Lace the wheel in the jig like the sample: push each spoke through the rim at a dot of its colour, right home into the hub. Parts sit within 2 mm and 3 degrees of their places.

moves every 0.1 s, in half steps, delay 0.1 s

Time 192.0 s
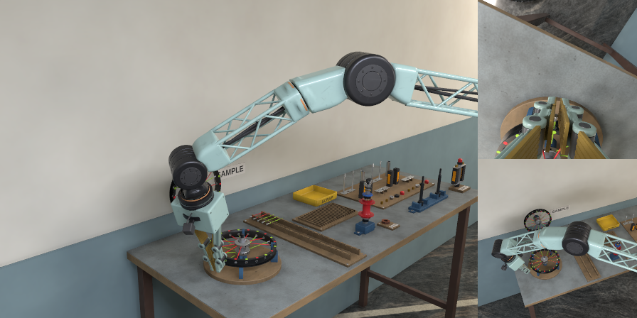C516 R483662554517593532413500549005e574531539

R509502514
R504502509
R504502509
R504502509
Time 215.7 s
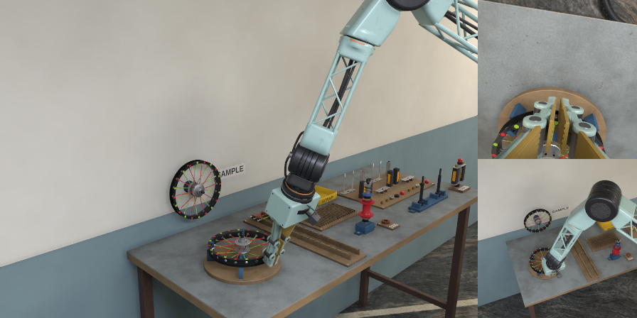C516 R522664564475593526427500431005e594478545

hold
hold
hold
R500500500500500500510
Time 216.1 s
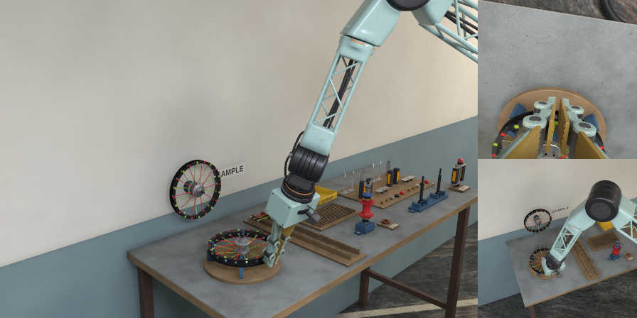C516 R522664564475593526427500431005e594478545

R500500500500500500504
hold
hold
hold
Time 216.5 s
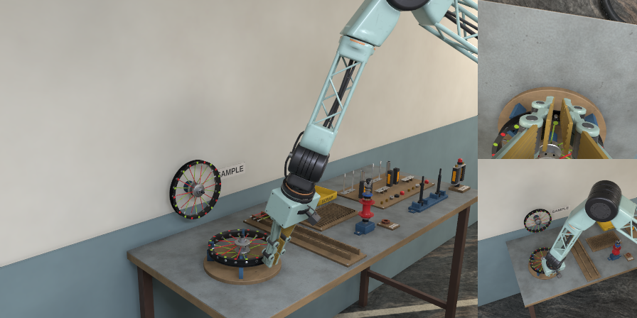C516 R522664564475593526427500431010e594478545

hold
hold
R504498494
R508496489
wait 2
